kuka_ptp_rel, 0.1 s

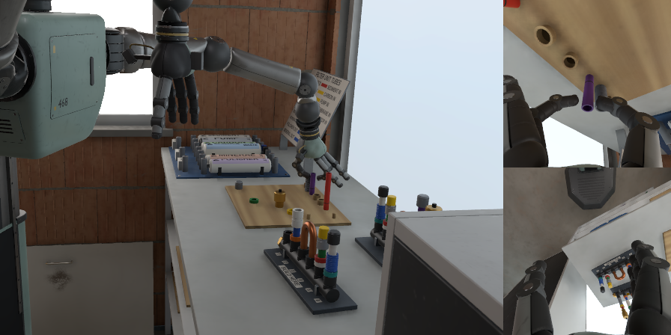R joints 141 25 -103 127 -68 43 105, 361 -65 360, 0 0 -100, 0 100 0, 126, tips 0 -75 145, 23 74 147, 0 74 147, -23 74 147. L joints 90 59 -114 49 -62 5 63, 573 679 60, 13 21 -97, -93 37 -5, 24, tips 0 22 129, 23 -101 131, 0 -19 131, -23 -103 129. Torso joints 801. Base. Camera 711 -1074 573, -18 95 -27, 98 20 4

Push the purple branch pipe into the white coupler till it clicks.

L: GRIP(21.8)
L: SET_thumb({thumb_x 0.0, thumb_y -2.4, thumb_z 0.6})
L: SET_middle({middle_x 0.0, middle_y 2.1, middle_z -0.1})
